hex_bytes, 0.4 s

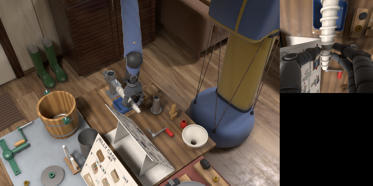R -82 1472 1184, -3 100 3, 80 1 60, 29, tips 0 -26 176, 15 27 178, -15 23 177. Base. Camera 1621, -2 76 65, 100 3 0

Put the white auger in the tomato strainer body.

89280E808800800800E7F800800800800800800800800800800800800
